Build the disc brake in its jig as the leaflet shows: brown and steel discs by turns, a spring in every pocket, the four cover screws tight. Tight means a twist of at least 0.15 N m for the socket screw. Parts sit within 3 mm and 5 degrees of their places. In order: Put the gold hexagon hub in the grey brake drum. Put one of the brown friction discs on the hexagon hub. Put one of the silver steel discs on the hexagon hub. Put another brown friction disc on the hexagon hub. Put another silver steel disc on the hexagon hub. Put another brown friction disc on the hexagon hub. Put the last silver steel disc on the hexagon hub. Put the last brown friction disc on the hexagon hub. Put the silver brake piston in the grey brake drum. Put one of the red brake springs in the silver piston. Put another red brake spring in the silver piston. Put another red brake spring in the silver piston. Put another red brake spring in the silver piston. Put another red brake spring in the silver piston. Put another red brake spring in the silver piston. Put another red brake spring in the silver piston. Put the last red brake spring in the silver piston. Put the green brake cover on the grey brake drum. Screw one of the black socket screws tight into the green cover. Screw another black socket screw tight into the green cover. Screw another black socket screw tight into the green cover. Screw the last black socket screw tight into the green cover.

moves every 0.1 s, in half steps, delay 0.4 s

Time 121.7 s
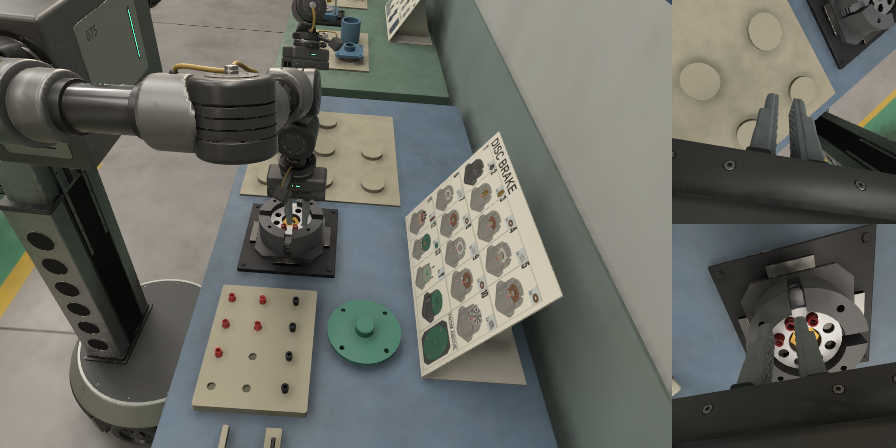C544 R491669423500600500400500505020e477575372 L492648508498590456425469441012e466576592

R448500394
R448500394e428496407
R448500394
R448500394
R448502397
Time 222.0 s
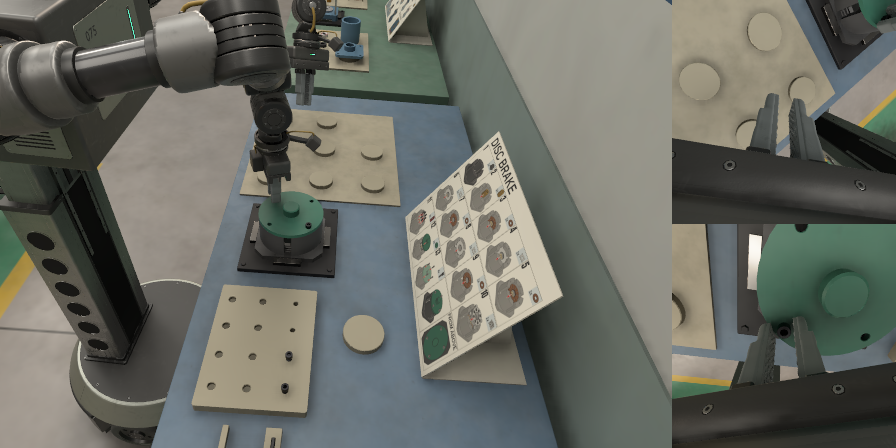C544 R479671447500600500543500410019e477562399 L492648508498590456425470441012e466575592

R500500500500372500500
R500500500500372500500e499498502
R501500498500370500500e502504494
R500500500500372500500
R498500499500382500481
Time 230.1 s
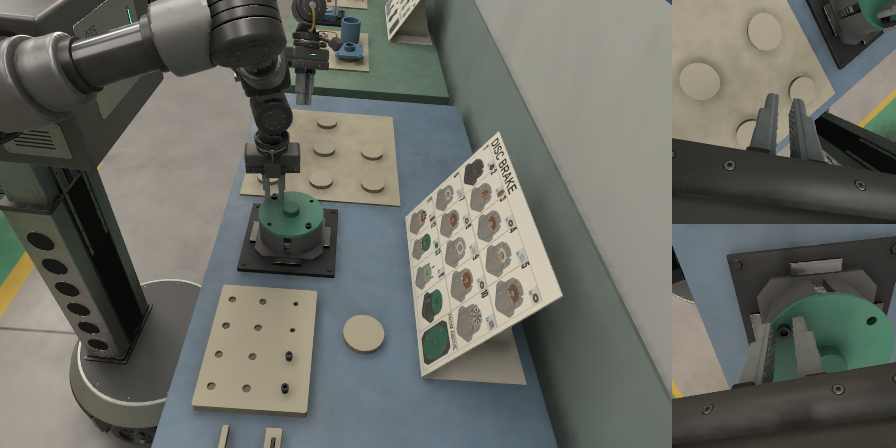C544 R479671447500600500598500519019e476558402 L492648508498590456425469441012e466575592

hold
R498498499500494500500
hold
hold
R500498500500550500500
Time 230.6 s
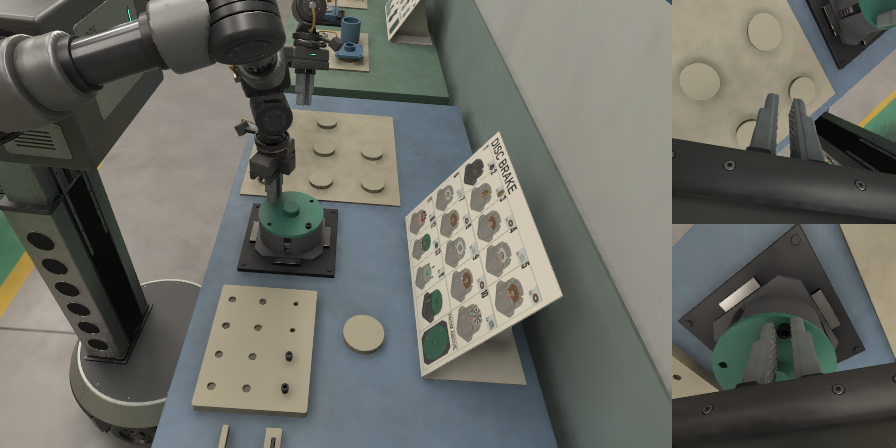C544 R479671447500600500537500593012e475557403 L492648508498590456425470441012e466575592

R500500500500598500500
R499500502500626500500
R499500502502628501500
R499500502502626501500e507522481
R499500502500626500500
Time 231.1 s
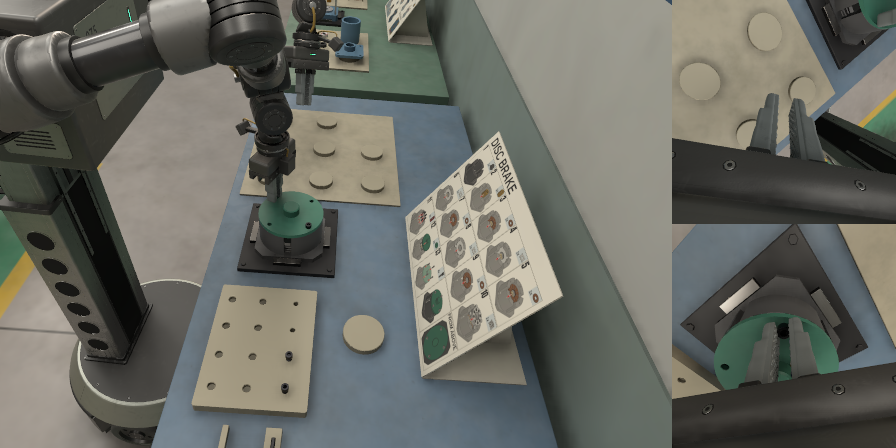C544 R479671447500600500553500585012e475557403 L492648508498590456425469441012e466575592

R500500500500630500500
R500500500500630500500e505520486
R500500500500628500500
R500500500500628500500
R500500500500628500500
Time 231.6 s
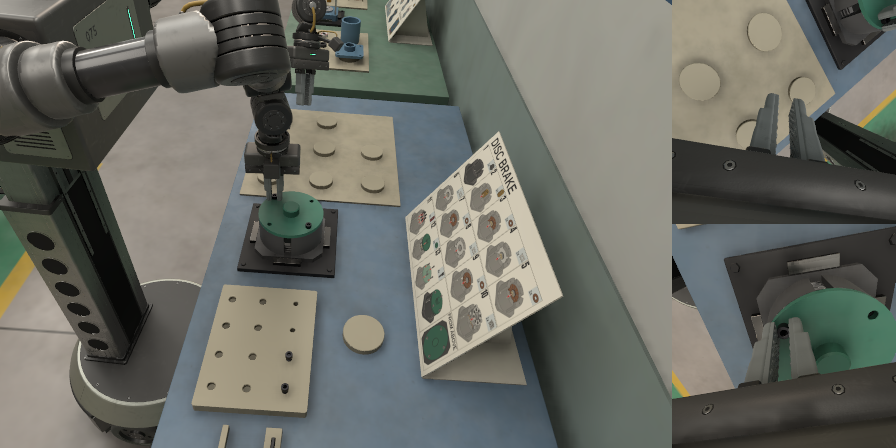C544 R479672446500600500600500490012e477563399 L492648507498590456425470441012e466575592

R500500500500628500500e504518488
R500500500500628500500
R500500500500628500500
R500500500500628500500
R500500500500628500500e502516494
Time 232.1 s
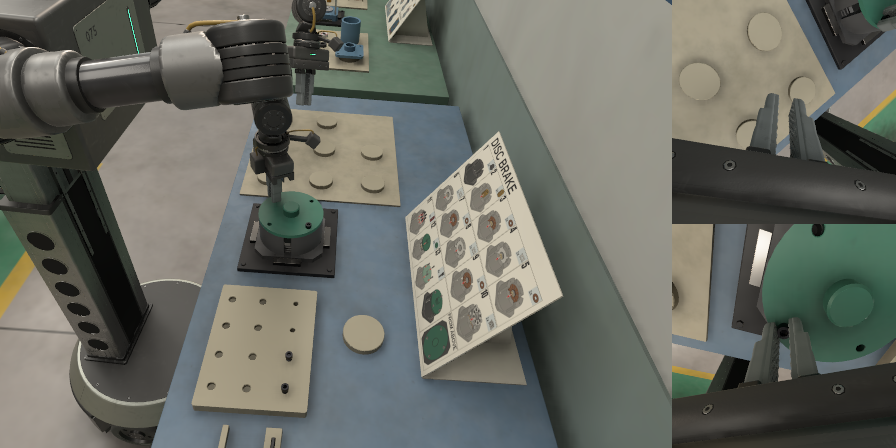C544 R479672447500600500535500406012e479569395 L492648508498590456425469441012e466575592

R500500500500626500500
R500500500500628500500
R500500500500628500500
R500500500500628500500e500498500
R500500500500626500500
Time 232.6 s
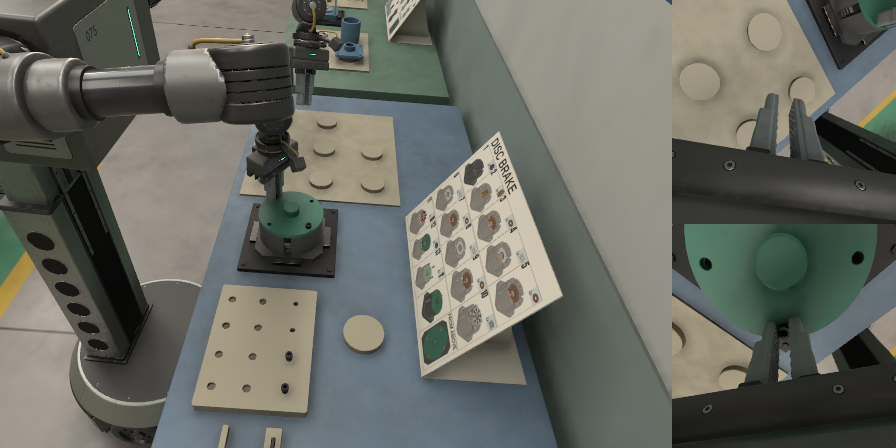C544 R479672447500600500432500427012e480574393 L492648508498590456425469441012e466575592

R498500499500628500500e500502500
R498500499500630500500e501508496
R498500499500620500510e499492504
R498500499500578500507
R500498500500534500500
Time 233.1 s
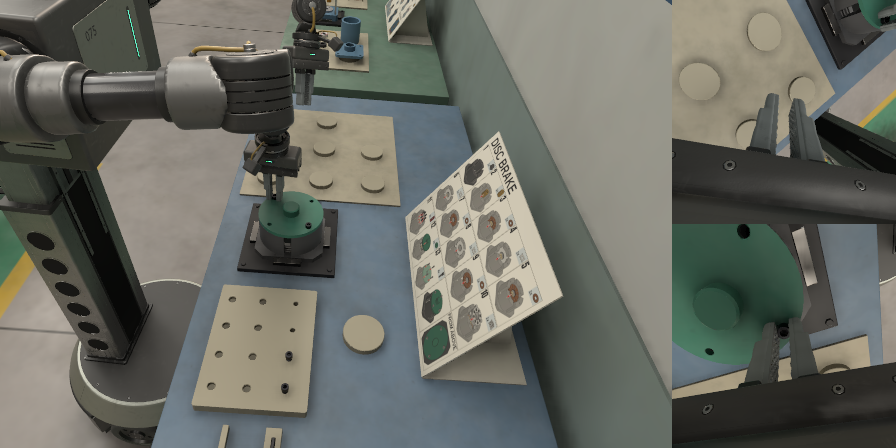C544 R479672447500600500404500528012e480577392 L492648508498590456425470441012e466575592

hold
R500500500
hold
hold
hold
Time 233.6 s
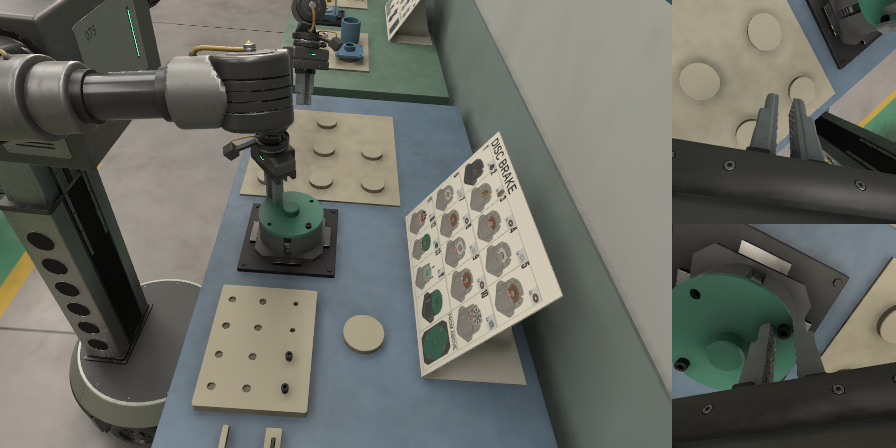C544 R479672447500600500444500583019e480577392 L492648508498590456425470441012e466575592

R500500500500450500500e498486506
R500500500500402500500
R500498500500374500500
R500498500500374500500e497478510
R498500499500374500500
R500500500500374500500
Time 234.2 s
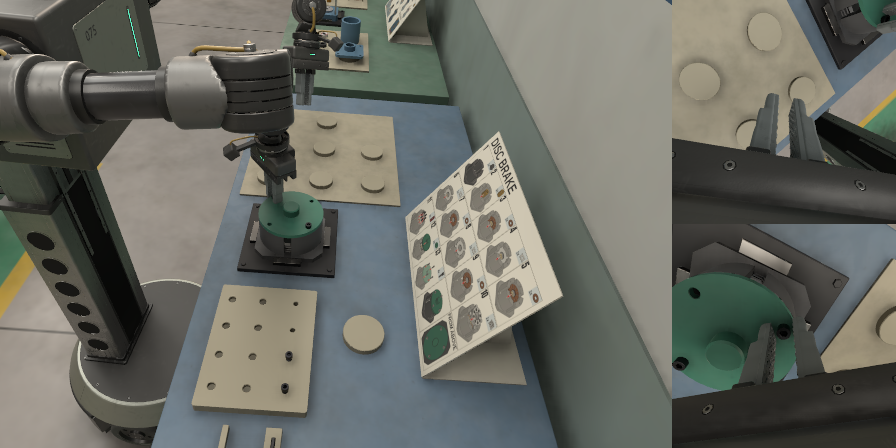C544 R479672447500600500436500577019e480576392 L492648508498590456425469441012e466575592

R500500500500374500500e496478512
R500500500500374500500
R500500500500372500500
R500498500500372500500e495476514
R498498499500372500500
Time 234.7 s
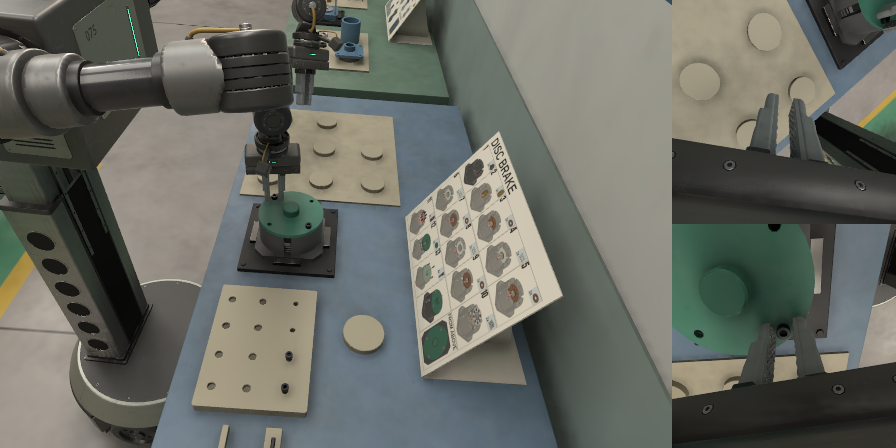C544 R479672447500600500402500478019e479571394 L492648508498590456425470441012e466575592

R498500499500374500500
R500500500500376500500e493478515
R500500500501374498500
R500498500500372500500e492474517
R500500500500374500500
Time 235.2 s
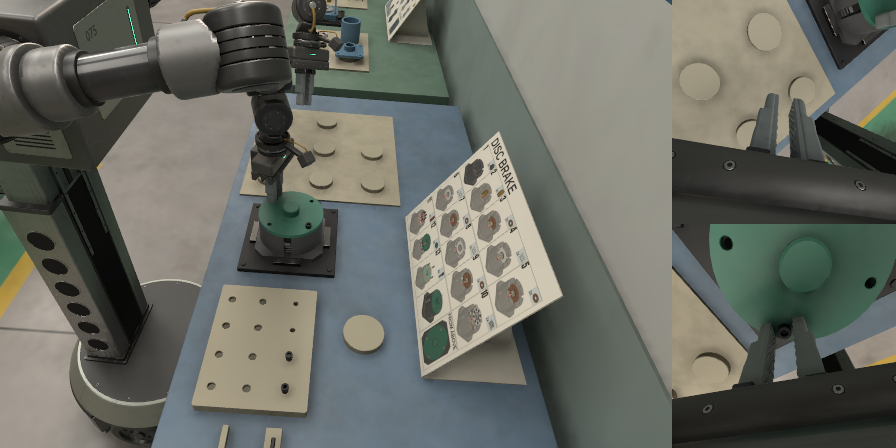C544 R479671447500600500476500403019e478565397 L492648508498590456425469441012e466575592

R500498500500374500500
R498500499500374500500e498494503
R500498500500374500500
R500500500502374501500
R500500500500374500500e501500496
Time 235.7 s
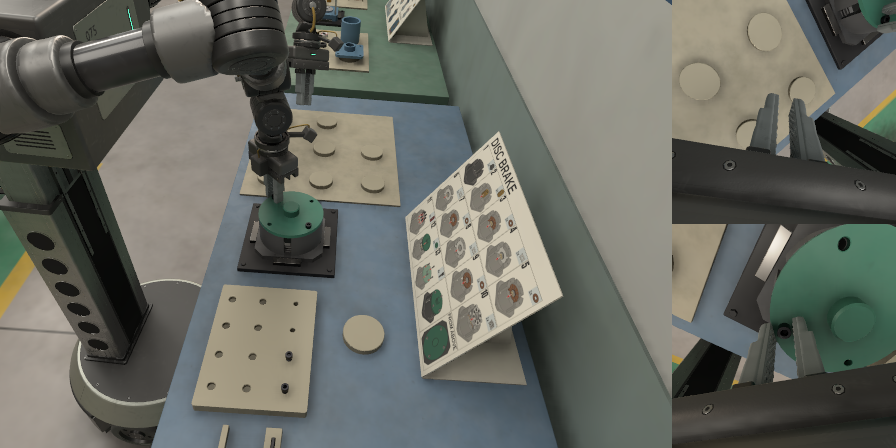C544 R479672447500600500575500434019e476560402 L492648508498590456425470441012e466575592

R500500500500374500500
R500500500500374500500e501504498
R501500498500382500481e501504498
R498500499500422500500
hold
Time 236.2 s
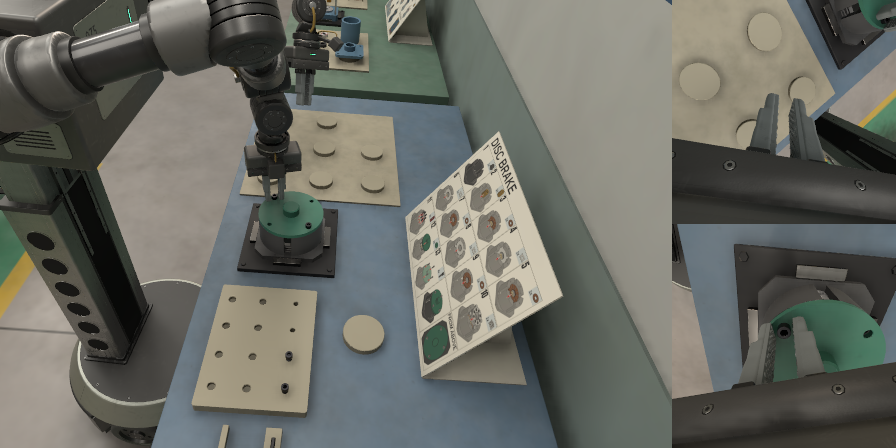C544 R479672447500600500593500536019e476558402 L492648508498590456425469441012e466575592

hold
hold
hold
R500500500500548500500
R500500500500598500500
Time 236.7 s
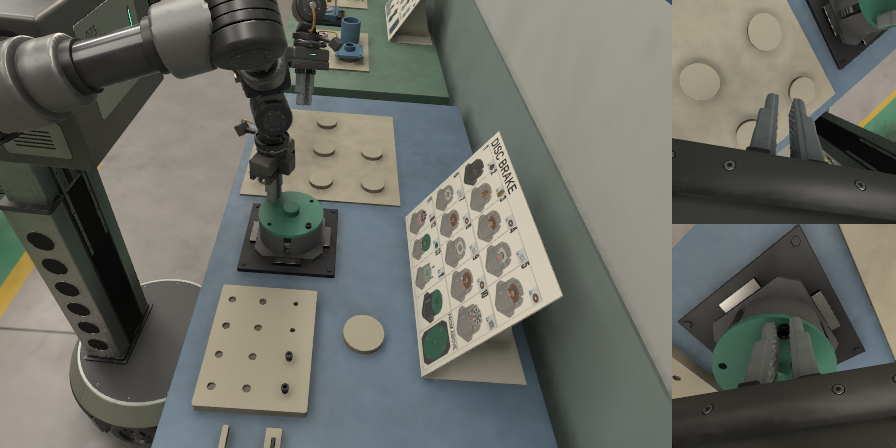C544 R479672447500600500540500591012e476558402 L492648508498590456425469441012e466575592

R500500500500626500500
R500500500500628500500
R500500500500628500500
R500500500500628500500e505520486
R500500500500628500500
R498500499500626500500
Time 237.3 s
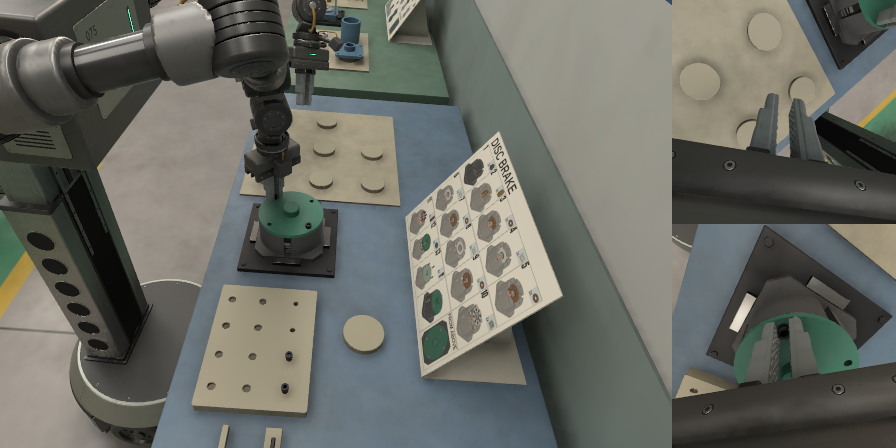C544 R479672447500600500581500558012e477561400 L492648508498590456425469441012e466575592

R498500499500626500500
R498500499500626500500e504518488
R498500499500628500500
R498500499500626500500
R498498499500628500500e504522488
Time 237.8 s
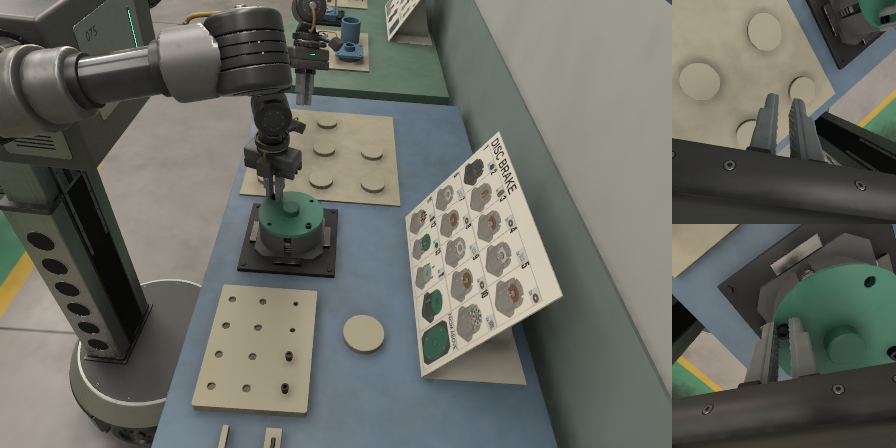C544 R479672447500600500588500453012e478567396 L492648508498590456425469441012e466576592

R498498499500628500500
R498498499501626498500e502516491
R498498499501626498500
R500498500500628500500
R499498502502628501500e501510496
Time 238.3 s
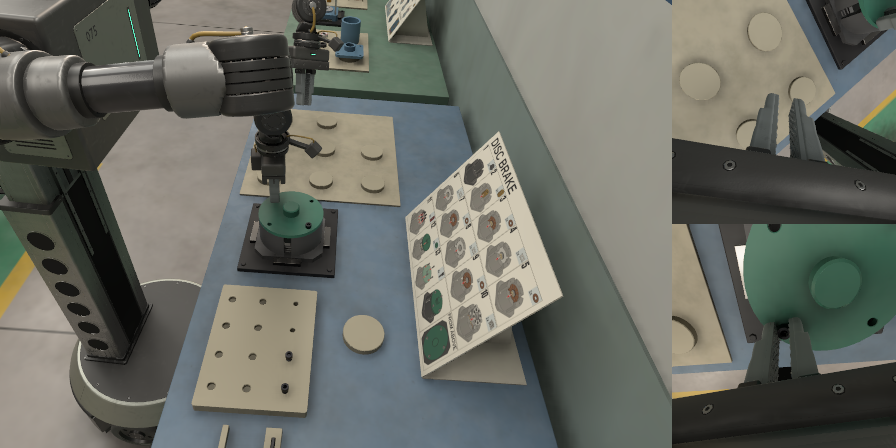C544 R479672447500600500498499400012e480573393 L492648508498590456425469441012e466575592

R499498502500628500500e500490500
R499498502500626500500
R500498500500626500500e501504496
R500498500500626500500e499494504
R500498500500628500500
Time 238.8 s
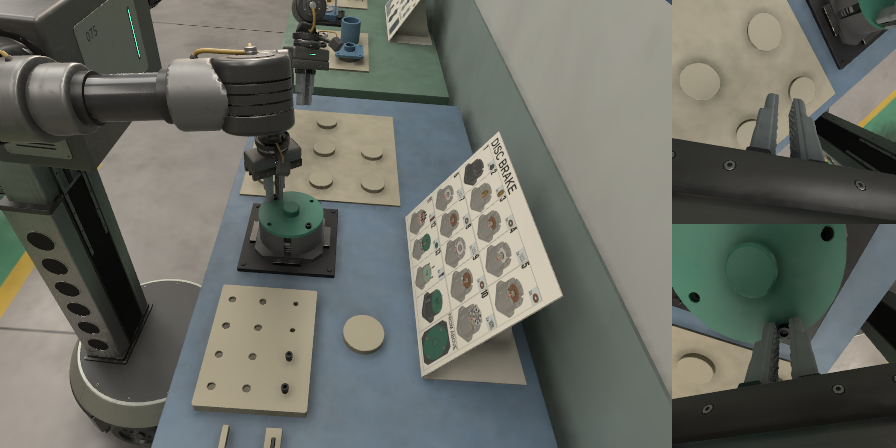C544 R479672446500600500410500457012e480577391 L492648508498590456425469441012e466576592

R500498500500620500510e500504500
R500498500500582500507
R500498500500534500500
hold
hold
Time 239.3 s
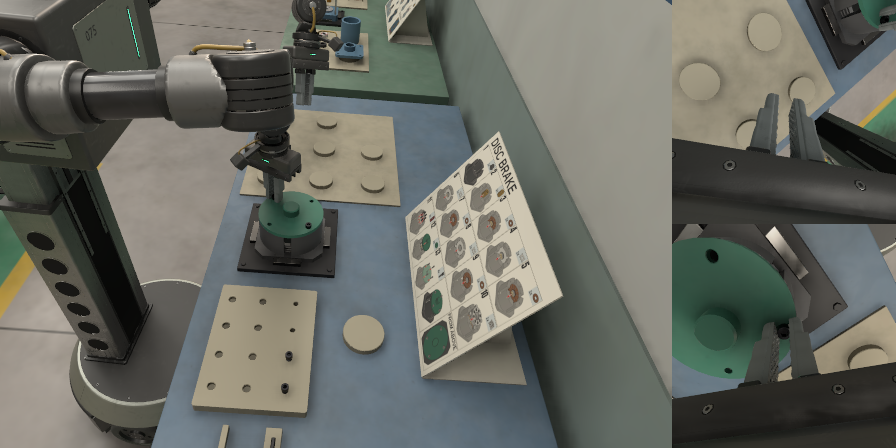C544 R479672447500600500419500559012e480577392 L492648508498590456425470441012e466575592

hold
R498476499
R499454494500496500500
R505456471500476500500
R507476442500452500503
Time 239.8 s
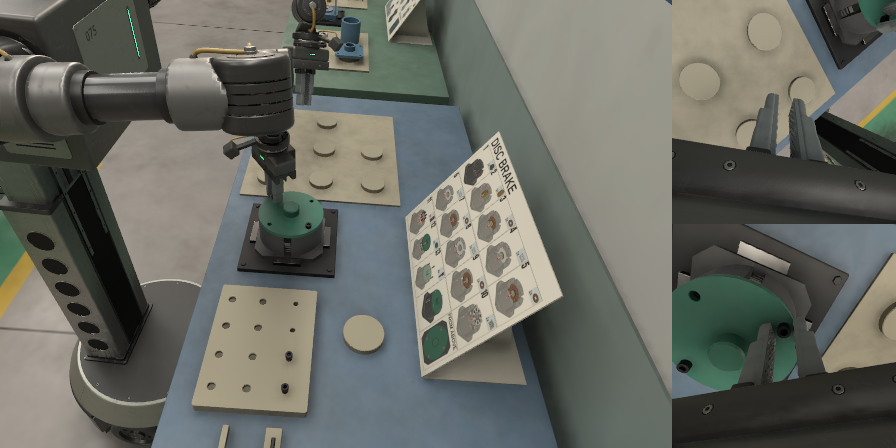C544 R479672447500600500446500584019e480577392 L492648508498590456425470441012e466575592

R513492409500426500500
R517498389500410500500e477482399
R519500378500402500500e469482390
R517500379500400500500e462482395
R516500378500398500500e456484397
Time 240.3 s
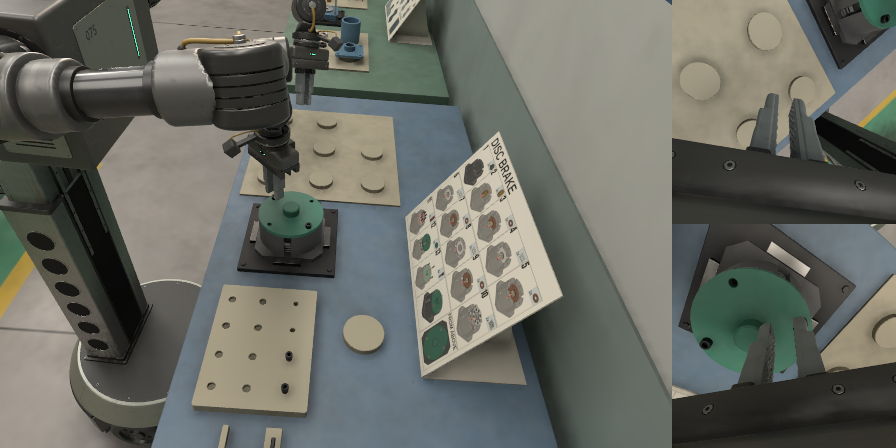C544 R480664439500600500429500570019e479571385 L492648508498590456425469441012e466575592

R517498379500398500500
R517498379500400500500
R517500379498400499500
R517500379498400499500e446490426
R517500379498398499500e446488433
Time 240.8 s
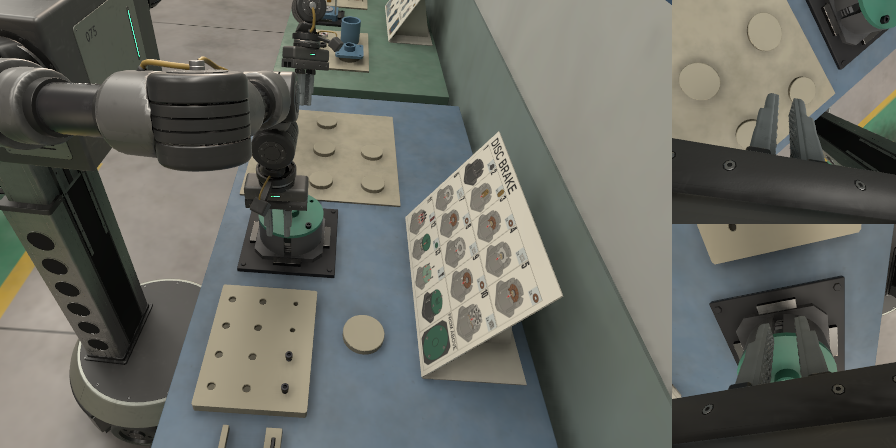C544 R485664409500600501400500493022e471567359 L492648508498590456425469441012e466576592

R519500381498398499500e446500436
R518506382498400499500e449520438
R515528395500412500500e461534449
R512552413500428500500e475550463
R509568446498454499500e495554484
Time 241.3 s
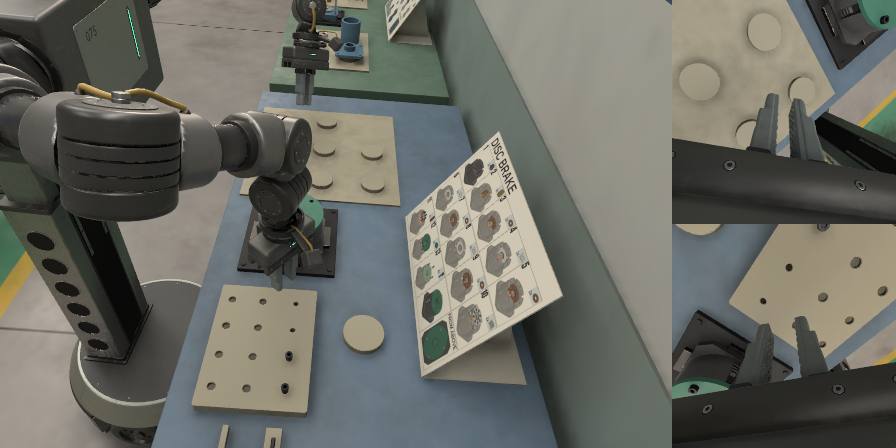C544 R489664379500600500442500419022e457565338 L492648508498590456425469441012e466575592

R504566478498478499500
R502544497
R499522502
hold
hold
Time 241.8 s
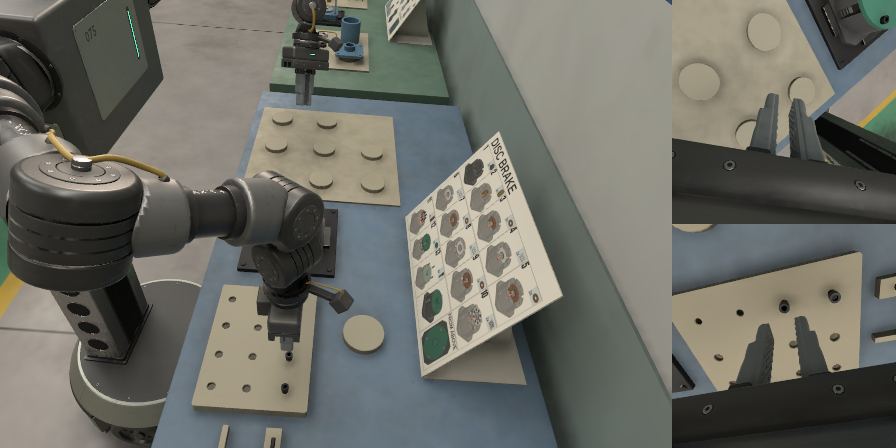C544 R492675358500600501498501400022e449574327 L492648507498590456425470441012e466575592

hold
hold
hold
hold
R500514503
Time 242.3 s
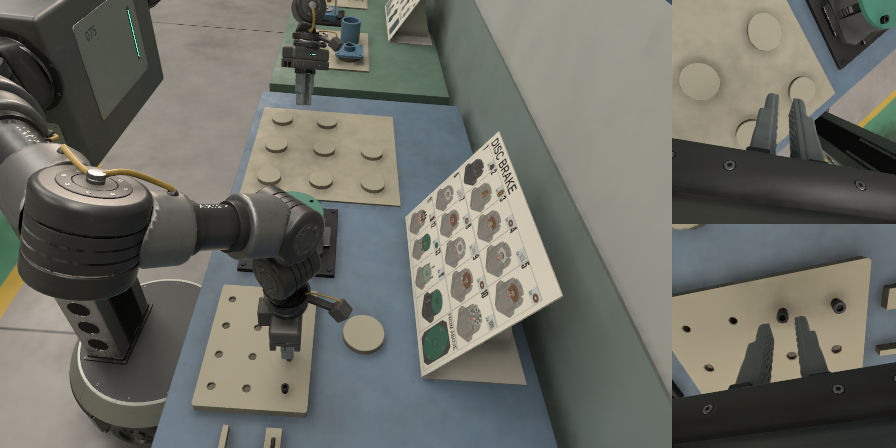C544 R492679358500600500499500400022e450578327 L492648507498590456425470441012e466575592

R500530503
R500538503
R500532500
R500520500
hold
R499502502
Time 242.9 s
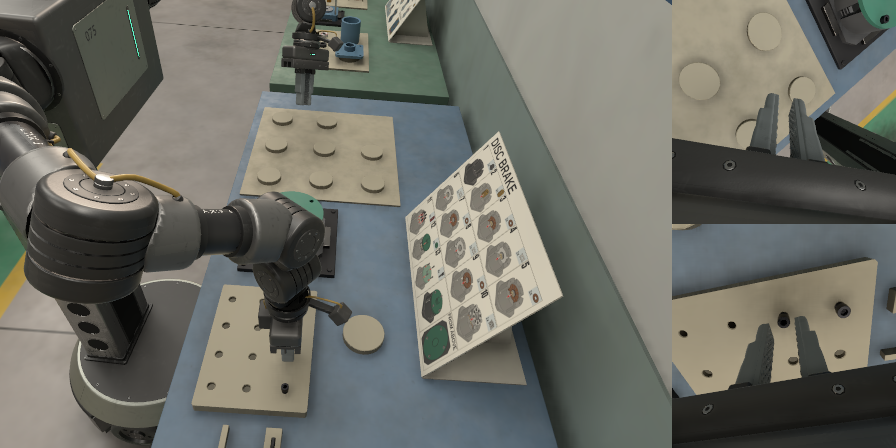C544 R492683358500600500499500400022e450580328 L492648508498590456425470441012e466575592

hold
R500500500500500500478
hold
hold
hold
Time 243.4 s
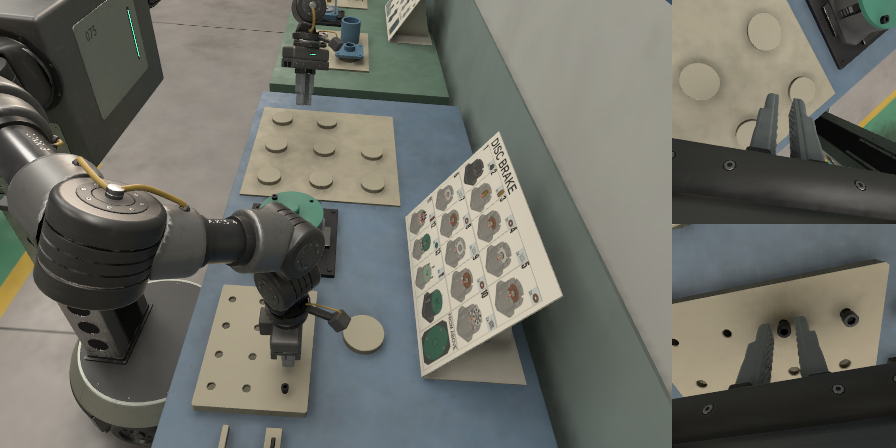C544 R492686358500600500499500400022e451583328 L492648508498590456425470441012e466575592

hold
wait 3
R500474500
R500444500
R500412500
R499398504500498500500
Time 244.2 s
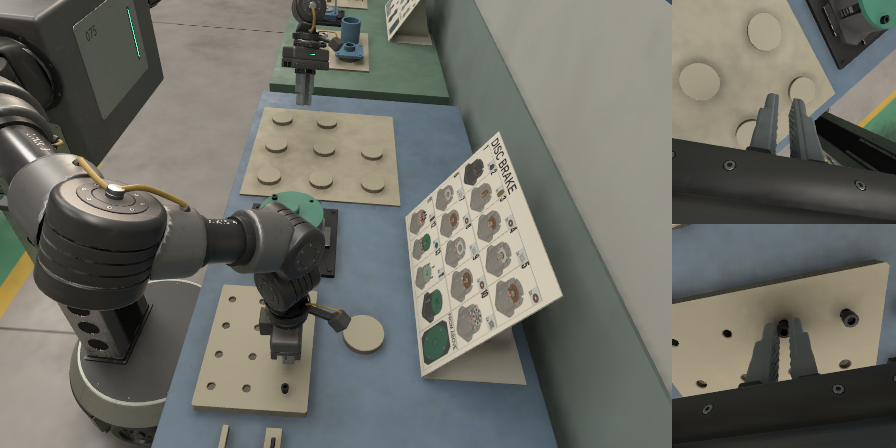C544 R492686358500600500499500400011e451583328 L492648508498590456425469441012e466575592

R501394521500484500500e493430509
R503406542499464502500e507434523
R505436575499438502500e528450542
R507466599499418502500e544466557
R510488611499408502500
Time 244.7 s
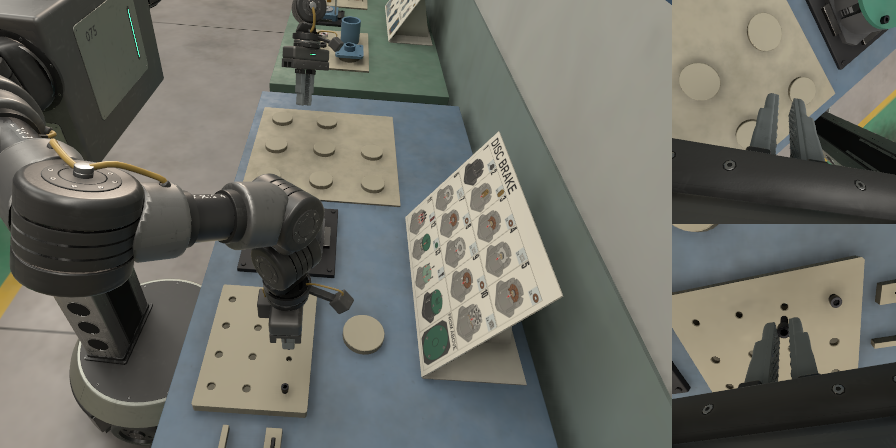C544 R493671358501600500500500400011e448574326 L492648507498590456425469441012e466575592

R510496614502404501500
R509500613502404501500
R507500615500404500500
R509500616500404500500e550484592
R509500616500404500500e543484594
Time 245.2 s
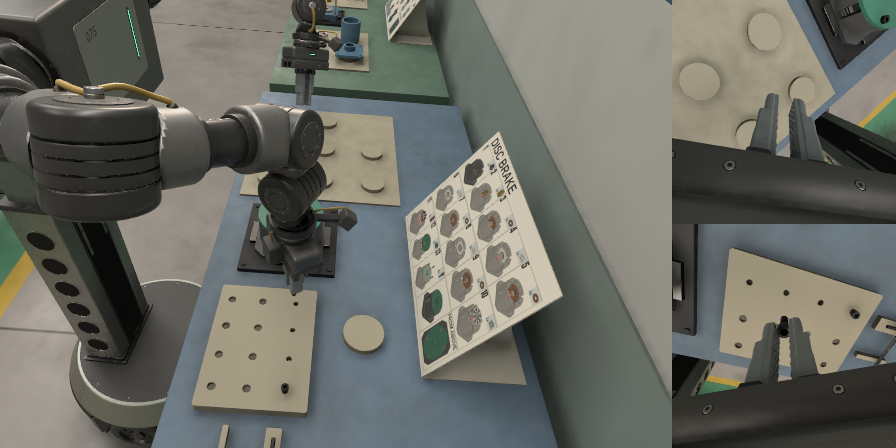C544 R494657377500600499552499415011e455562337 L492648508498590456425469441012e466576592

R510500614503404500500e538486598
R510500614503404500500
R510498614501404498500
R507500615500404500500
R507498612500406500500
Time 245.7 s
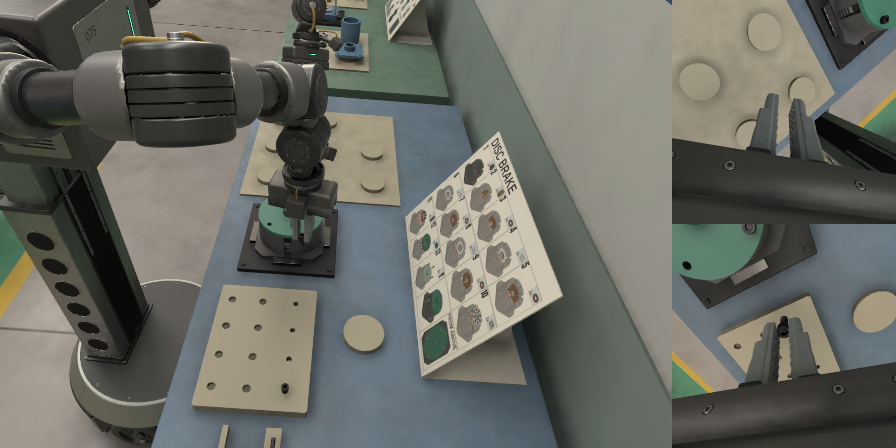C544 R496657406500600499598500482011e468559360 L492648507498590456425470441012e466575592

R508502605500412500500
R507514576501436498500
R504528544501462498500
R502526514501484498500
R502516501500494500500
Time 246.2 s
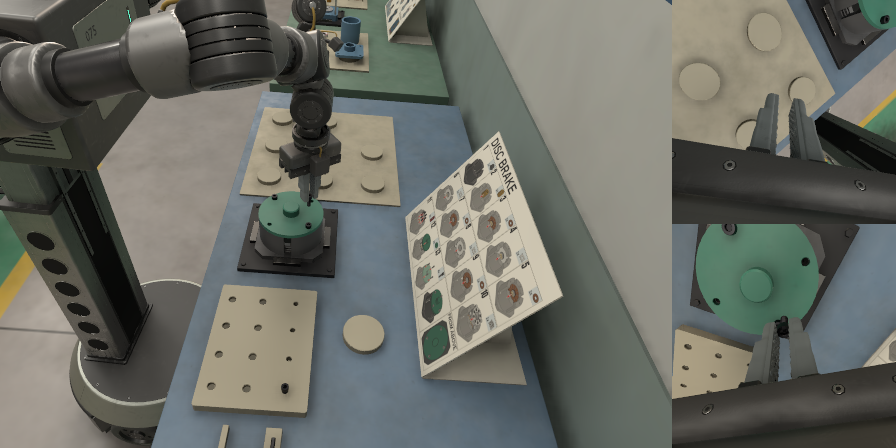C544 R498657434499600500580501560011e475557386 L492648507498590456425470441012e466575592

hold
hold
hold
hold
R498514499
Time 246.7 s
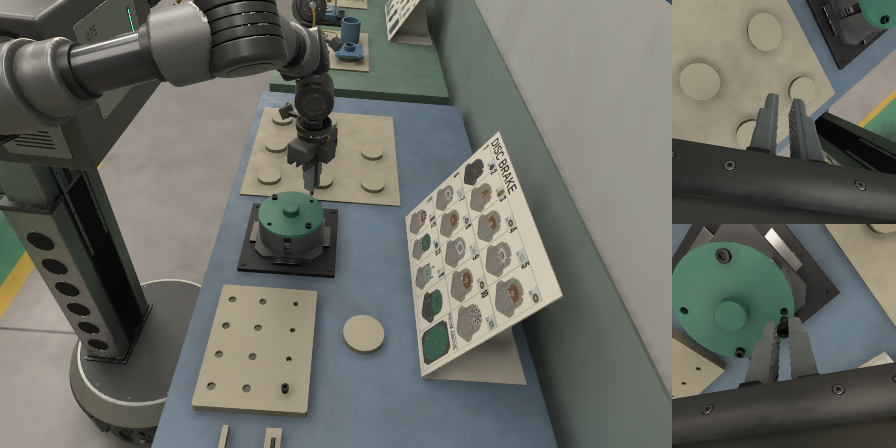C544 R500662445500600500556500583011e476560397 L492648507498590456425470441012e466575592

R498528499
R500534500
R502526501
R500524500
R498522499
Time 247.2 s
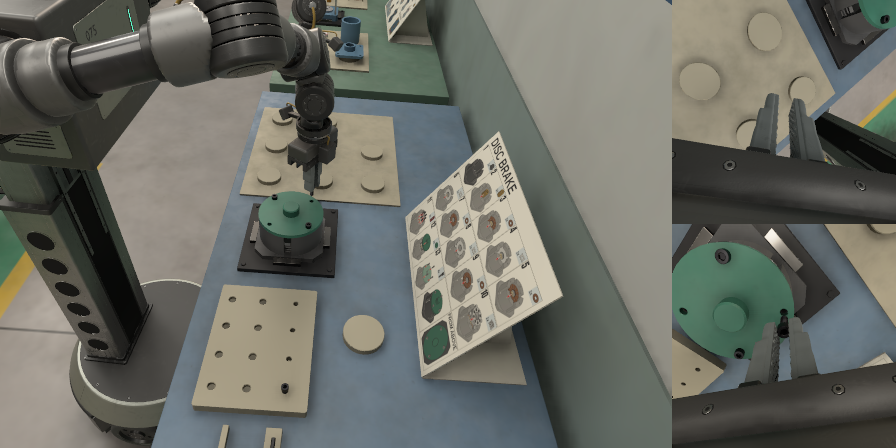C544 R499662446500600500556500583011e477560397 L492648508498590456425469441012e466575592

R500514497
hold
hold
R500502500500550500500
R500502500500600500500
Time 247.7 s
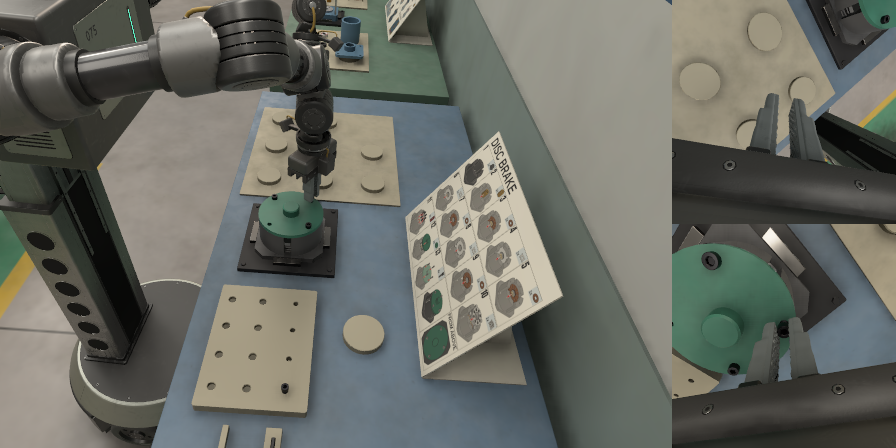C544 R499670446500600500556500583011e478566398 L492648508498590456425469441012e466575592

R500502500500628500500
R500502500501630498500
R500502500501630498500e504524485
R500502500500630500500
R500502500500630500500
